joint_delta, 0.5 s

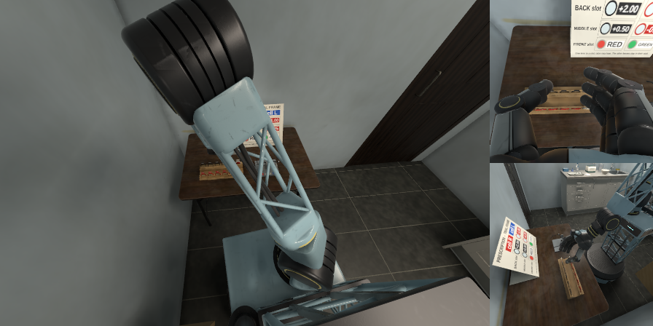R joints -52 29 -32 131 40 -14 85, 676 160 229, 66 -12 -74, -17 -99 0, 54, tips 0 -47 176, 30 30 178, 0 30 178, -30 30 178. Torso joints 488. Camera 14 188 912, 61 -13 -79, -21 -98 0

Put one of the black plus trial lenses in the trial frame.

R498578493432525627481472t500520500i500492500m500492500r500492500
